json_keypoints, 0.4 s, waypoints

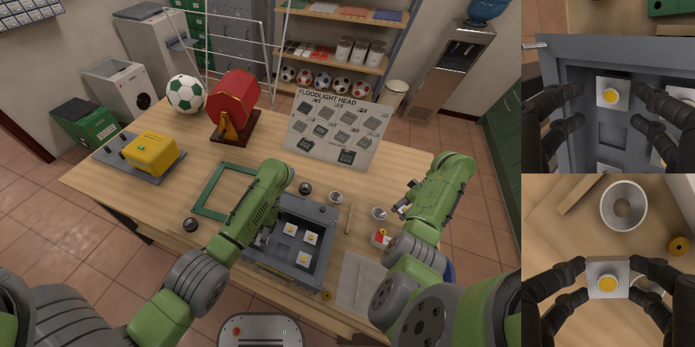R 488 -537 83, 0 -1 -100, -46 89 -1, 38, tips 18 -27 146, 18 27 146, -18 27 146, -18 -27 146. L 388 -8 98, -30 13 -95, 86 -39 -33, 49, tips 18 33 146, 18 -32 146, -18 -32 146, -18 32 146. Base. Head 0 52. Camera 110 -4 787, 62 0 -79, 0 -100 0
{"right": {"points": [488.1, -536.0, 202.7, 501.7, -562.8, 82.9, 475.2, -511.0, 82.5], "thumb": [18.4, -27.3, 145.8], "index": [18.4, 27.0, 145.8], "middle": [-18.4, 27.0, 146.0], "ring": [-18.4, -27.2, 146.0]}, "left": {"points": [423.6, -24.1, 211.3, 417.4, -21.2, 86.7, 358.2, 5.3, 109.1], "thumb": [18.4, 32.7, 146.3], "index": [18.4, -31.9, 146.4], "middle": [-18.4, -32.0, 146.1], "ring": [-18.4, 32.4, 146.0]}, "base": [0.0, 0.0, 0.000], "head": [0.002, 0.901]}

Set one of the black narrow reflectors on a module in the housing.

{"right": {"points": [448.9, -404.3, 241.0, 453.5, -425.1, 121.0, 444.2, -383.5, 121.0], "thumb": [18.4, -12.1, 140.8], "index": [17.4, 6.0, 139.9], "middle": [-19.4, 4.0, 138.0], "ring": [-19.4, -4.2, 138.0]}, "left": {"points": [399.7, 30.1, 260.0, 430.0, 16.3, 139.0, 363.0, 46.5, 141.1], "thumb": [18.4, 34.7, 146.3], "index": [18.4, -34.9, 146.4], "middle": [-18.4, -35.0, 146.1], "ring": [-18.4, 34.4, 146.0]}}
